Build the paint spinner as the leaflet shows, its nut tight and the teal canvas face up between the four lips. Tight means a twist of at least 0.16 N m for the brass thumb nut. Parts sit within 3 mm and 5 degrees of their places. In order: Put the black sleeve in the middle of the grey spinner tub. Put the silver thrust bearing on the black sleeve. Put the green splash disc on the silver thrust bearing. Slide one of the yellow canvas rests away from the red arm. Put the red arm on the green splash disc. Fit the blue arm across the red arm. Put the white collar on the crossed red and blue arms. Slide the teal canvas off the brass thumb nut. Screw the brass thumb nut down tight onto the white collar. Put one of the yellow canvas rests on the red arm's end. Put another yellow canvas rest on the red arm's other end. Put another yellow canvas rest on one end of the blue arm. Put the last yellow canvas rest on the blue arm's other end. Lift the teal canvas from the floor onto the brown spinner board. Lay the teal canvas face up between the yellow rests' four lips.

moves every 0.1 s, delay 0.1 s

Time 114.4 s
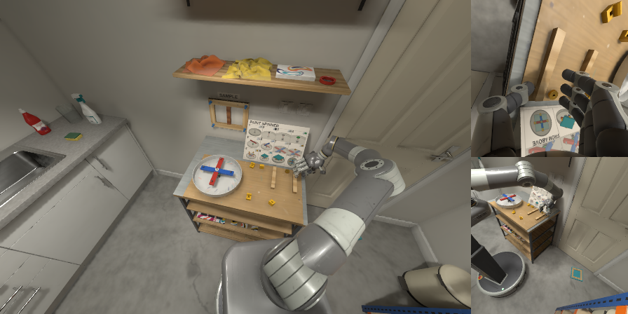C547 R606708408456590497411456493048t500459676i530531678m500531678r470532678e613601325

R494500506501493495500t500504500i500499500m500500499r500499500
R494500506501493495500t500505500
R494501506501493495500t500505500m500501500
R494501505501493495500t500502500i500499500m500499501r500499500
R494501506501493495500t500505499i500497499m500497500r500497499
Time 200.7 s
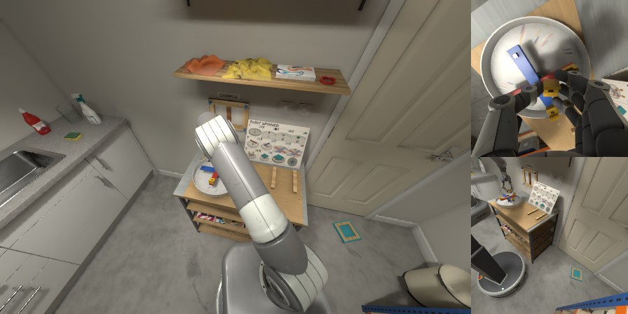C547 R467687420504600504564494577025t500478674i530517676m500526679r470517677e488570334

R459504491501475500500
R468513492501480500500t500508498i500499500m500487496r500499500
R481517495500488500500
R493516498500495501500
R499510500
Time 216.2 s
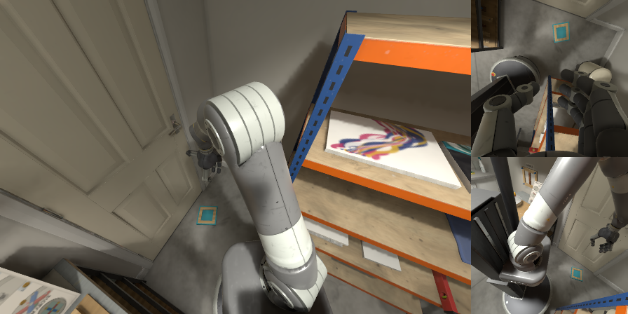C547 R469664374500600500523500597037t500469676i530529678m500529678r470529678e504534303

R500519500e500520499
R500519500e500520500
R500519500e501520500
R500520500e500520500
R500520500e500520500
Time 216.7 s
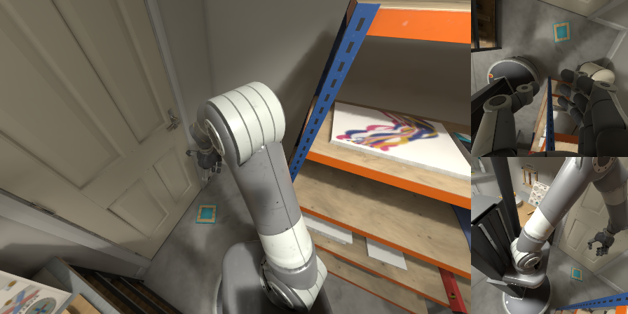C547 R469664374500600500523500597037t500469676i530529678m500529678r470529678e504534303

R500519500e500520500
R501521500e500520500
R501521500e500520500
R500520500e500520500
R500518500e500520499
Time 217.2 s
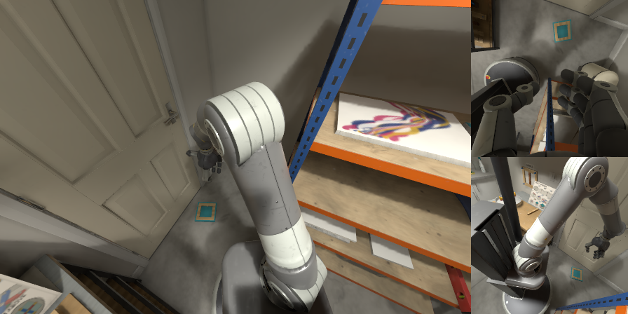C547 R469665374500600500523500597037t500469676i530529678m500529678r470529678e504534303

R500520500e500520500
R500521500e500520501
R500520500e500520500
R500519500e500520499
R500518500e501520499
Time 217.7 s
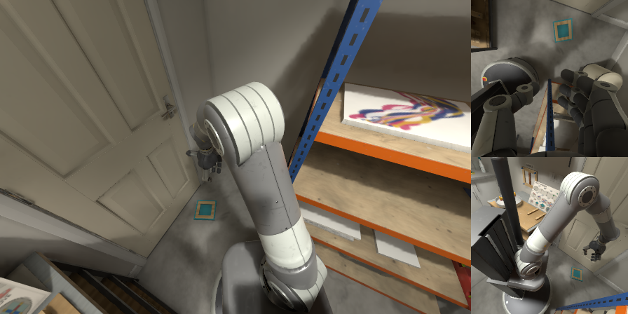C547 R469664374500600500523500597037t500469676i530529678m500529678r470529678e504534303

R500520500e501520500
R500521500e500521501
R500520500e500520500
R500520500e500520500
R501520500e500520500
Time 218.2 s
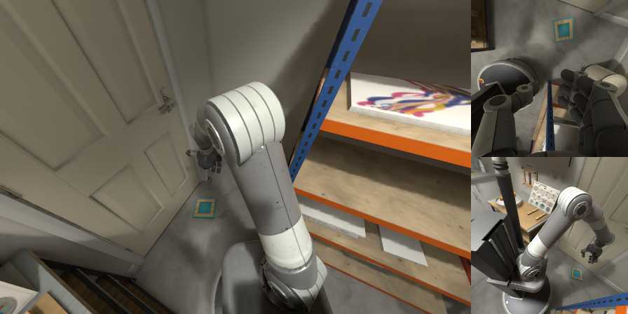C547 R469664374500600500523500597037t500469676i530529678m500529678r470529678e504534303

R501520500e500520500
R500520500e500520500
R500519500e500520499
R500519500e500520499
R500519500e500520500
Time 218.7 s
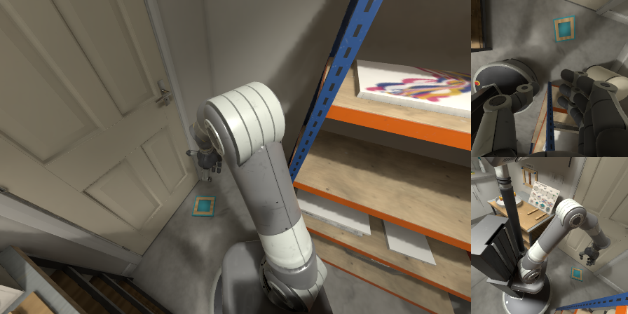C547 R469664374500600500523500597037t500469676i530529678m500529678r470529678e504534303

R500521500e500520500
R500521500e500520500
R500520500e500520500
R500519500e500520500
R500518500e501519499
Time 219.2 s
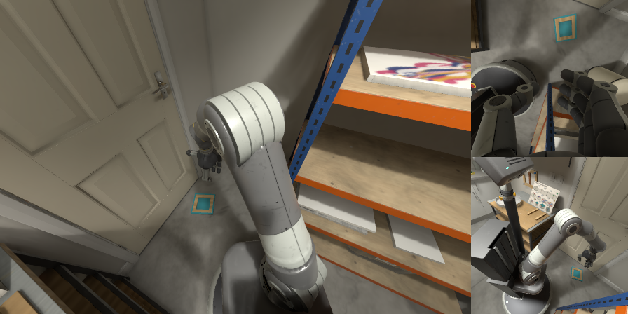C547 R469664374500600500523500597037t500469676i530529678m500529678r470529678e504534303

R500515500e502518498
R500512500e502516497
R500509500e501511499
R500506499e500506500
hold
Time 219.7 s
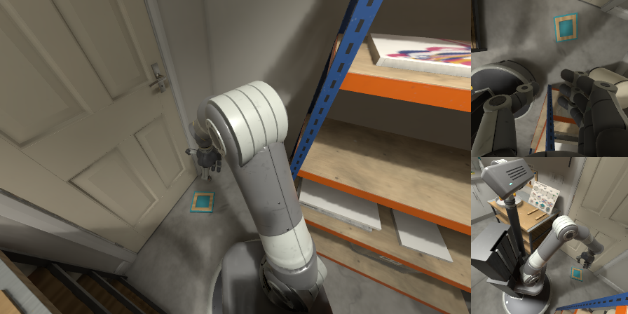C547 R469662374500600500523499597037t500469676i530529678m500529678r470529678e504534302

hold
hold
R501502500
R501504500e500504500
R500508500e500508500
R500512500e500513500
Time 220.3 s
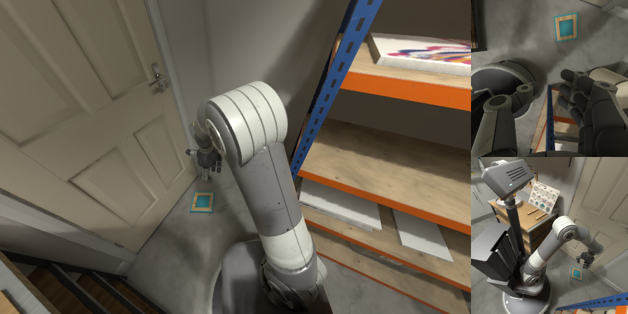C547 R469663374500600500523500597037t500469676i530529678m500529678r470529678e504535302

R500516500e500517500
R500520500e500520500
R500523500e499522501
R500526500e498523502
R500525500e499522502
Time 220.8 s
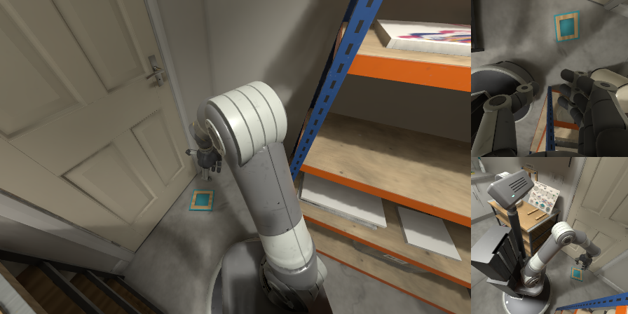C547 R469663374500600500523500597037t500469676i530529678m500529678r470529678e504535302

R500522500e500521501
R500519500e500520500
R500520500e500520500
R500521500e500520500
R500520500e500520500
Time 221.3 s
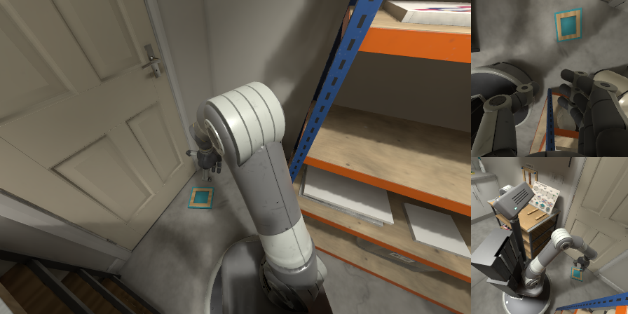C547 R469664374500600500523500597037t500469676i530529678m500529678r470529678e504535303

R500518500e500519499
R500519500e500520500
R500520500e500520500
R500519500e500520500
R500520500e500520500
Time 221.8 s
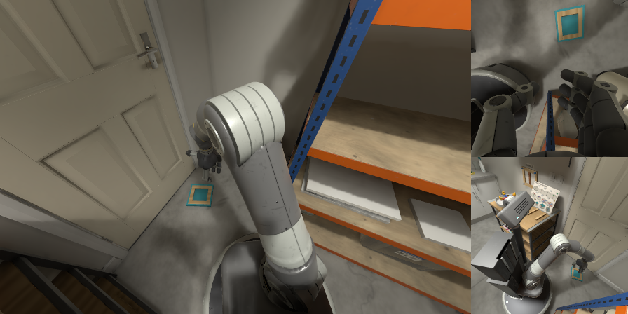C547 R469664373500600500523500597037t500469676i530529678m500529678r470529678e504535303

R500520500e500520500
R500519500e500520500
R500519500e500520500
R500521500e500520500
R501521500e500520500
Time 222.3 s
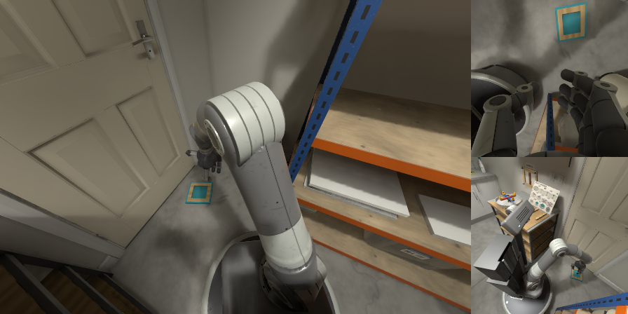C547 R469664374500600500523500597037t500469676i530529678m500529678r470529678e504535303

R501520500e500520500
R500519500e500520500
R500519500e500520500
R500519500e500520500
R500519500e501520500
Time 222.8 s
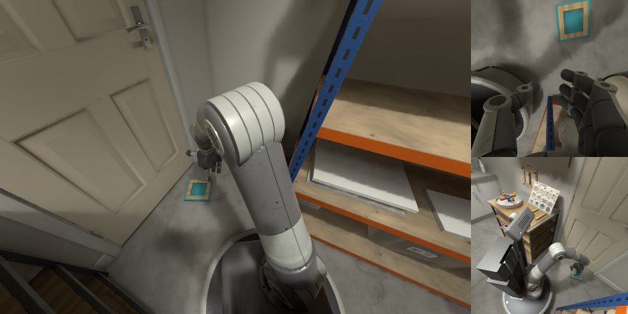C547 R469664374500600500523500597037t500469676i530529678m500529678r470529678e504535303

R500519500e501520500
R500520500e500520500
R500518500e500520499
R500514500e502518497
R500509500e502513498
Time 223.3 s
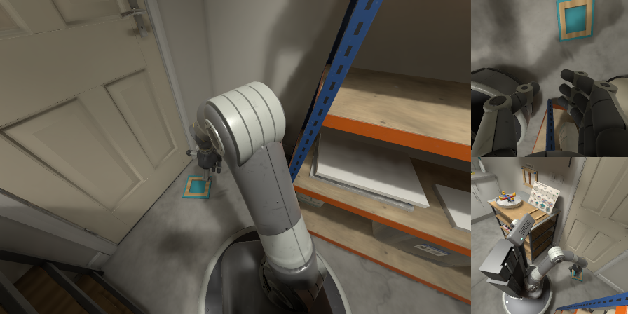C547 R469664373500600500523500597037t500469676i530529678m500529678r470529678e504535302

R500505500
hold
hold
hold
hold
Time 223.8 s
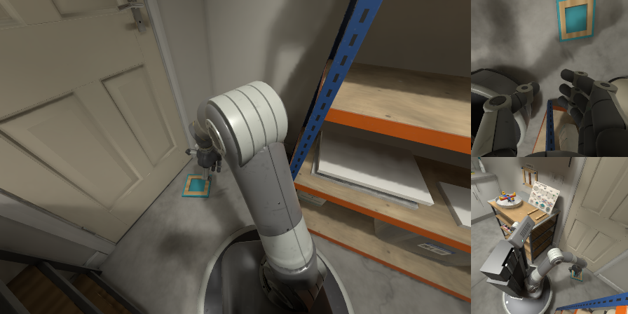C547 R469662374500600500523499597037t500469676i530529678m500529678r470529678e504535302

R498506503500503500500t500497500i500503500m500503500r500503500
R496514508500507500500t500489500i500511500m500511500r500511500
R492524514500513500500t500489500i500511500r500511500
R488533520500518500500
R486539523500521500500
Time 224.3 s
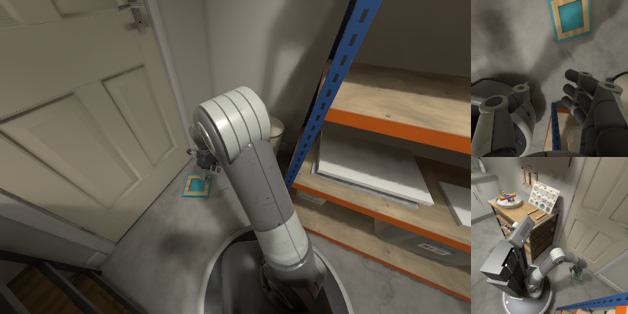C547 R466670378501600500537500593055t500460676i530538678m500539678r470538678e500539306

R485541525501523501500
R484542525501523501500
R484542526501523500500
R485542526501524500500
R484542525501524501500
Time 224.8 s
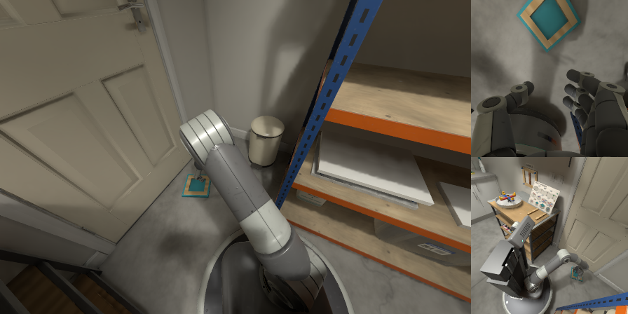C547 R458693392501600499573500568059t500458676i530540678m500540678r470540678e485558321

R484542525501523501500
R484542526501523501500
R484542526501523501500
R485541526502523501500
R485540525502523501500
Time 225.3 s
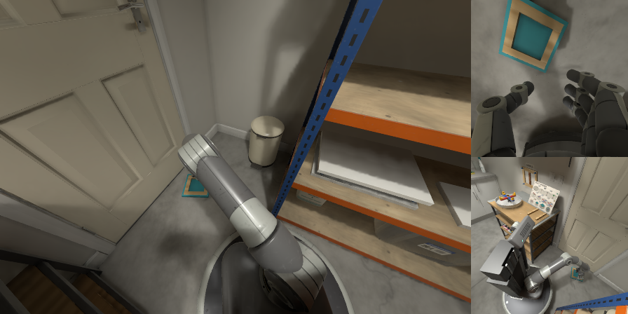C547 R449717406501600499595500530059t500458676i530540678m500540678r470540678e474584332

R486537523501521501500
R489529517501516501500
R493518512501510501500
R496508507501505501500
R499503503501502500500
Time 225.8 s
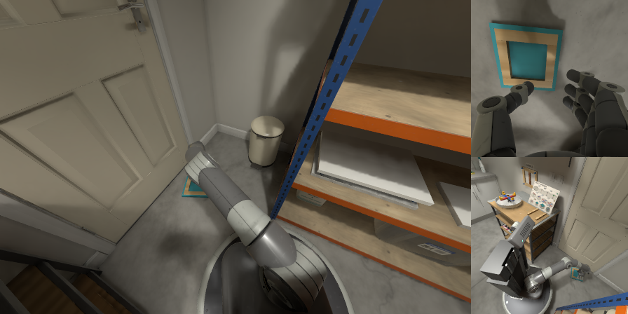C547 R444732415500600499600500500059t500458676i530540678m500540678r470540678e472609338

hold
hold
hold
hold
R500505501t500502500i500499500m500499500r500499500
R501512502500500501500t500506499i500497499m500497499r500497499
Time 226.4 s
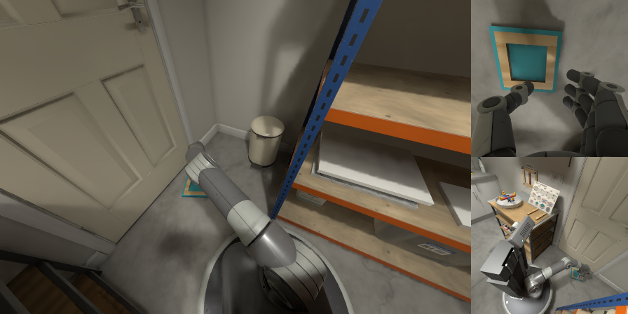C547 R443733416500600500600500499059t500458676i530540678m500540678r470540678e472610338

R503522503500501502500t500502500i500499500m500499500r500498500
R504528505t500506499i500496499m500496499r500496499
R504532506500501502500t500501500i500499500m500499500r500499500
R503532505t500499500
R503532504501501502500
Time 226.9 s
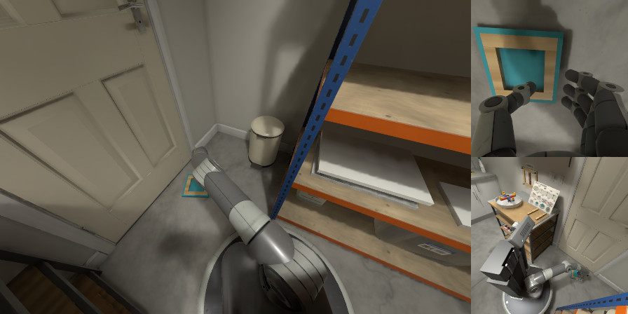C547 R445747418498600499600502498052t500462675i530537678m500537678r470537678e476621341

R502532503
R501526502
R500520501
R499513501
R500509500
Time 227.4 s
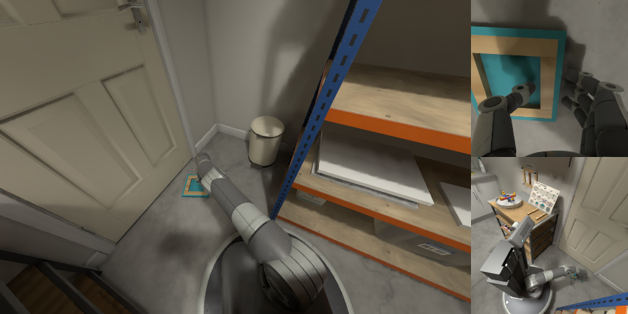C547 R446761419496600500600504497054t500461675i530538678m500538678r470537678e481637343

R500504500
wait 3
Rm500500501
hold
hold
R500502500500500500500t500508500i500492500m500492500r500492500
R500502500500500499500t500511500i500489500m500488500r500489500
Rt500511500i500489500m500488500r500488500
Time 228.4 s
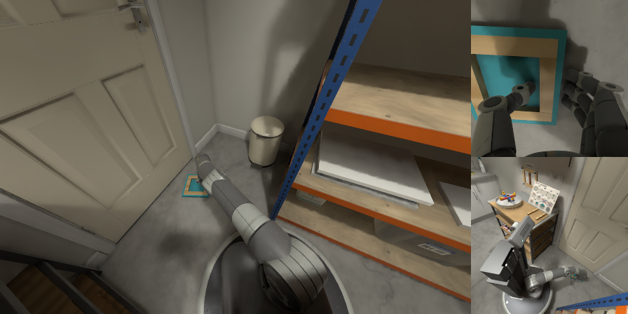C547 R446762419497600500600503497052t500461675i530536678m500537678r470536678e482640343

Ri500495500m500494500r500495500
Rt500505499i500499499m500498499r500498499
R500503499t500512496i500495498m500495498r500495498
Rt500518494i500492498m500491497r500491497
Ri500492498m500491497
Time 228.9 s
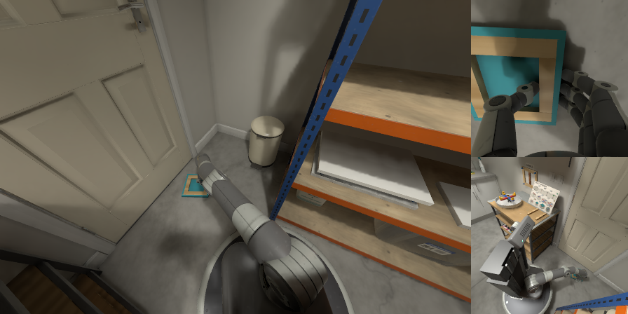C547 R445762420497600501600503497036t500469675i530529678m500529678r470529678e482640343

Rt500519494i500489497m500488497r500488497
R501501499
R501500499
R501498499
R500495499
R500492500
R500490500
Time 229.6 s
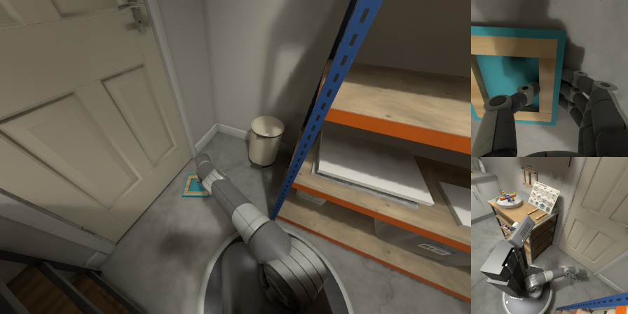C547 R446762419497600500600503497034t500470675i530528677m500528678r470528678e481639343

R500490500
R499490500
R499493500
R500496500
hold
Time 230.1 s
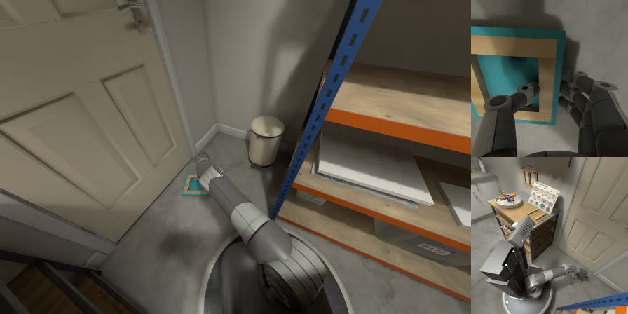C547 R446757419498600500600502497034t500470675i530528677m500528678r470528678e479634343

hold
hold
R500496500
R500491500500499501500
R501484498500498501500
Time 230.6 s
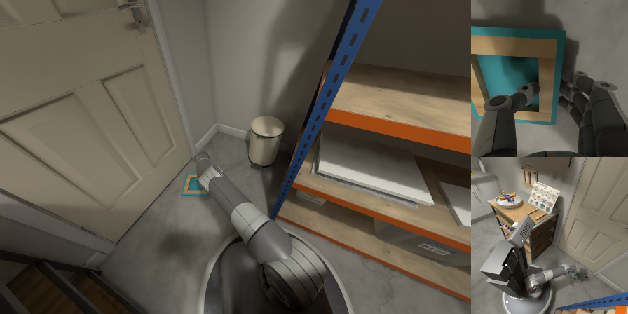C547 R446756419498600500600502497035t500470675i530528677m500528678r470528678e479633342

R503480495500497501500
R505480491500494501500
R507485488500492500500
R508489485499491500500
R509490484499490500500
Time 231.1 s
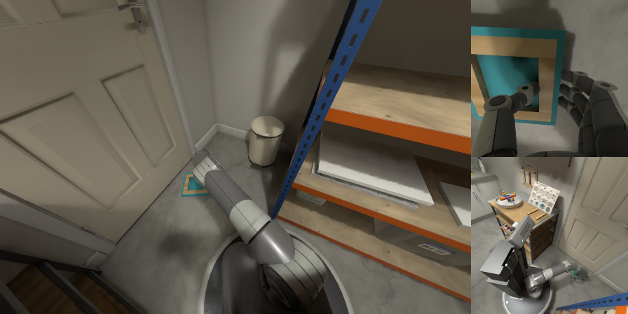C547 R448748415497600501600503506034t500470675i530528677m500528678r470528678e476618341

R509491483500489500500
R509491483500489500500
R509490483499489500500
R509491484499490500500
R508492485500491501500
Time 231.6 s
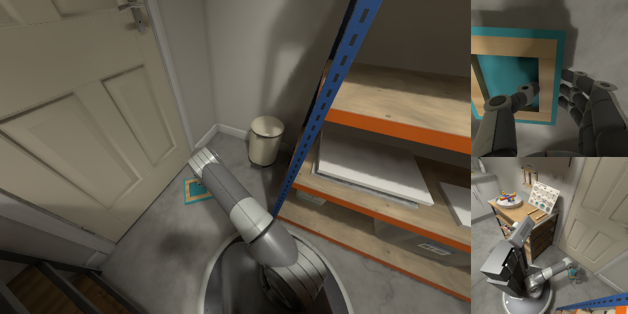C547 R453743406498600500596502527035t500470675i530528677m500528678r470528678e475604339

R508493486500492501500
R506494490499494500500
R503496494499496500500
hold
hold
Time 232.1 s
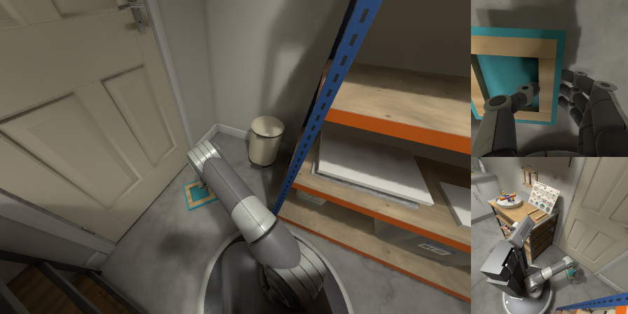C547 R456740400498600500592502540035t500470675i530528677m500528678r470528678e477595338

R500499500
hold
hold
R501495500499499500500
R503490500499498501500
R506482500500497501500
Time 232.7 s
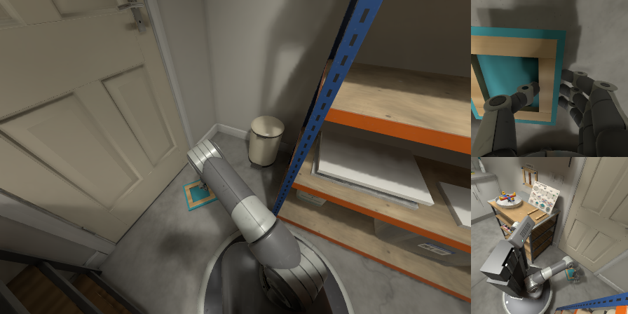C547 R457738399498600499591502541035t500470675i530528677m500528678r470528678e477595338

R509474499500496501500
R511464498500495501500
R513458498499494500500
R515454498499493500500
R516452499499493500500
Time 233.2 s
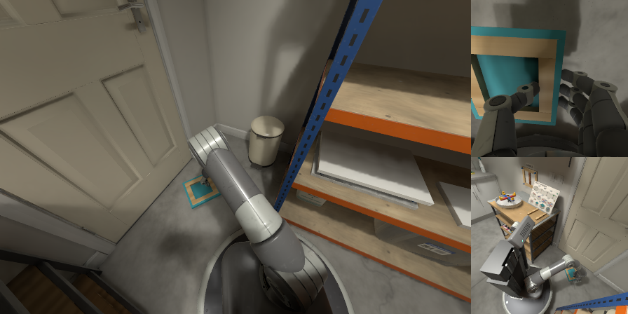C547 R463721399497600499587503549035t500470675i530528677m500528678r470528678e482580336

R516451499499493500500
R515452498499493501500
R516451498499493501500
R516451498499493500500
R515452498499492500500
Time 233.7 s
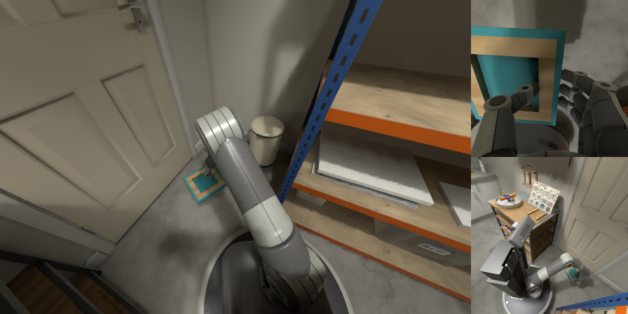C547 R471694398497600499579503561035t500470675i530528677m500528678r470528678e491560328

R515452499499492500500
R516451499498493500500
R516451498498493500500
R516451498499493500500
R515452499499493500500e514482482
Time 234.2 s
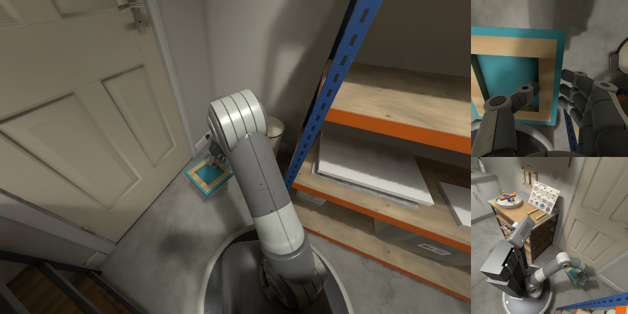C547 R480667397497600498570503571035t500470675i530528677m500528678r470528678e502545319

R516452499499493500500
R515452499499492500500
R516451499499493500500
R515452499498493500500
R515452499498493500500i500491498m500490497
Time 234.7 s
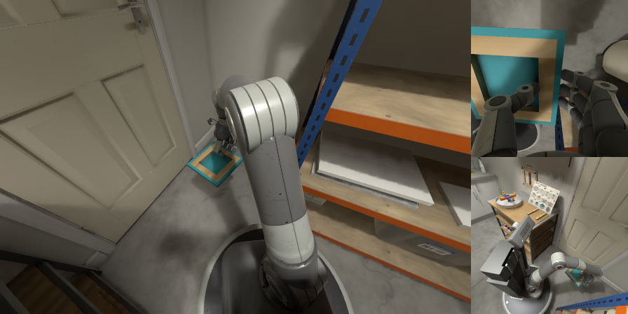C547 R489641396497600498560503580035t500470675i530528677m500528678r470528678e511535309

R514455499499493500500
R512461499499494501500
R510469499499495500500
R507478499499497500500
R504486500499498500500
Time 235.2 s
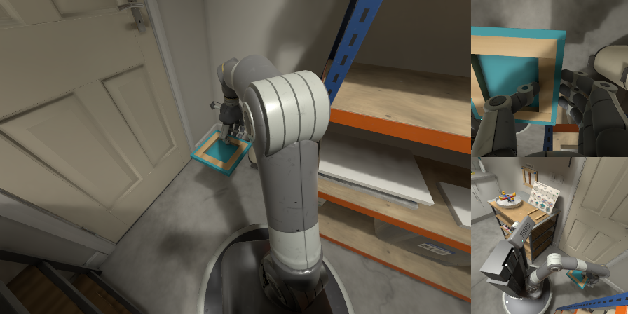C547 R496620395497600497550504587034t500470675i530528677m500528678r470528678e518531303

R502493500
hold
hold
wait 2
R500499500t500520492
R500496500
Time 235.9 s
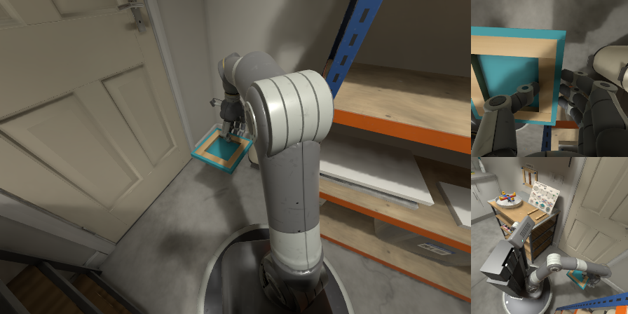C547 R496618395498600497549504587034t500470675i530528677m500528678r470528678e518530302

R500493500e499494500
R500489500e499489501
R500487500e499486501
R500485500e500485501
R500481500e500482501
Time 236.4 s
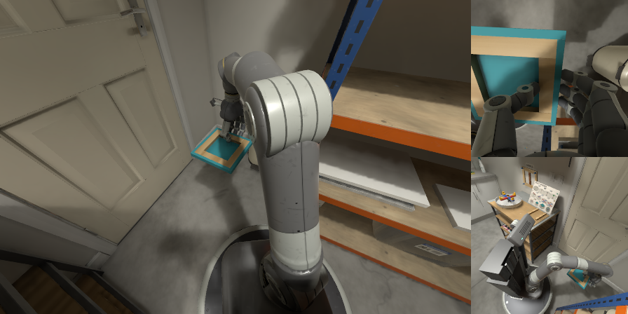C547 R496617395498600497549504587034t500470675i530528677m500528678r470528678e518531302

R501478500e500480500
R500475500e500479500
R500474500e501479500
R500476500e500480500
R500479500e500481501
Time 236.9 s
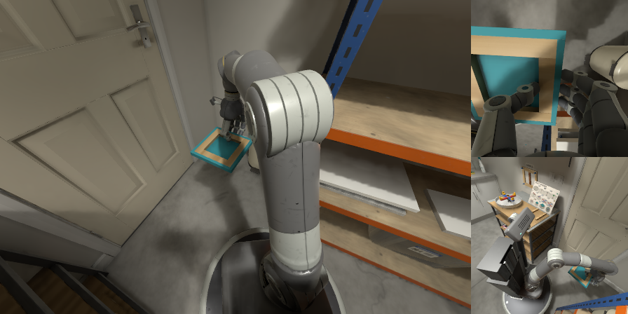C547 R496616395498600497549504587034t500470675i530528677m500528678r470528678e518532302

R500481500e500481501
R500480500e500480501
R500478499e500479500
R500477500e500479500
R500479500e500480501
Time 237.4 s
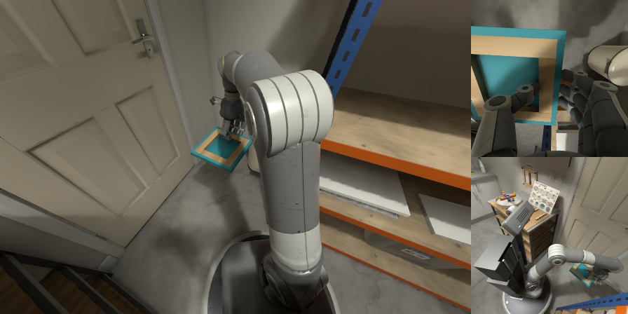C547 R496616395498600497549504587034t500470675i530528677m500528678r470528678e518532302

R500480500e500480501
R500480499e500480501
R500478500e500480500
R500479500e500480501
R501480500e500480501
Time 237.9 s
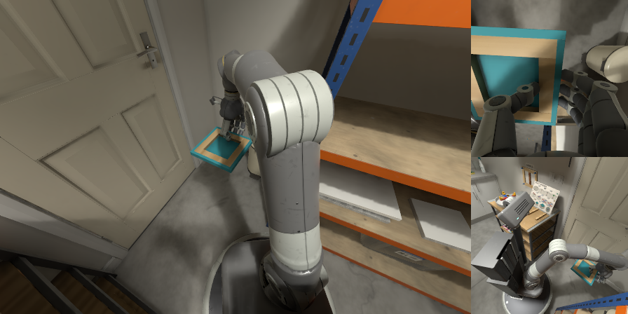C547 R496616395498600497549504587034t500470675i530528677m500528678r470528678e518532302

R501479500e500480500
R500478500e500480500
R500479500e500480501
R500480500e500480501
R500479499e500480500
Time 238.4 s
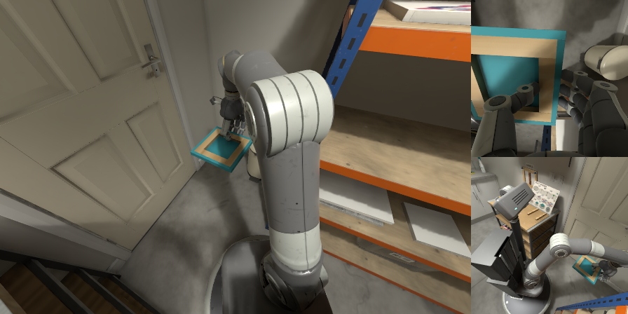C547 R496616395498600497549504587034t500470675i530528677m500528678r470528678e518532302

R500479499e500480500
R500480500e500480501
R500479500e500480501
R500479500e500480501
R500478500e500480501
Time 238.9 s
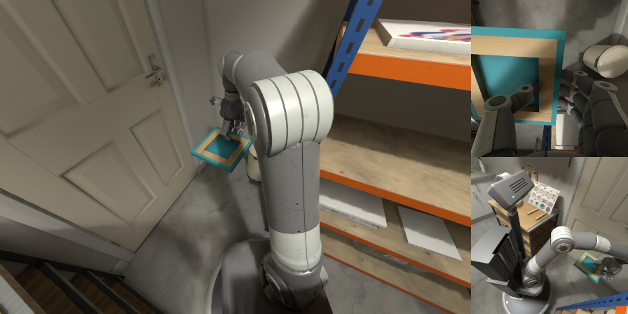C547 R496616395498600497549504587034t500470675i530528677m500528678r470528678e518532302

R500480500e500480501
R500479500e500480501
R500479500e500480501
R500479500e500480500
R500480499e500480500
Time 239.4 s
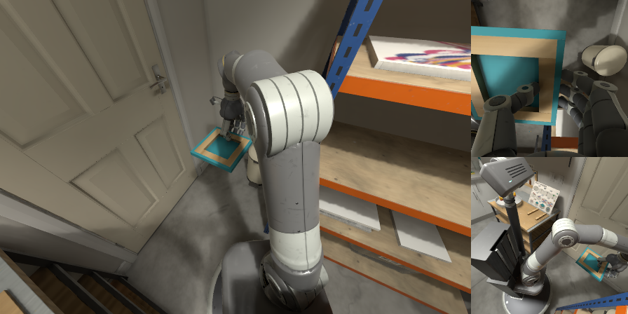C547 R496616395498600497549504587034t500470675i530528677m500528678r470528678e518532302

R500479500e500480500
R500478500e500480501
R500478500e500480501
R500479500e500480500
R501479500e500480500
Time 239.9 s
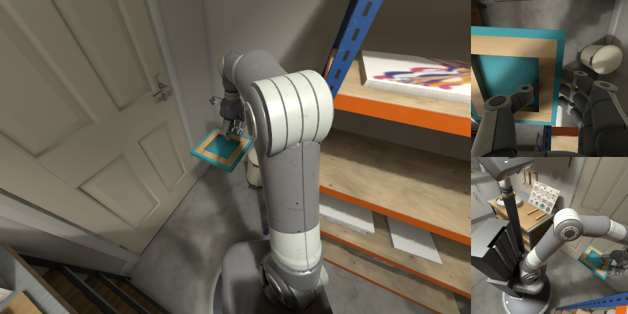C547 R496616395498600497549504587034t500470675i530528677m500528678r470528678e518532302

R501480499e500480501
R500480499e500480501
R500481500e500480501
R500484500e499480502
R500488500e499484501
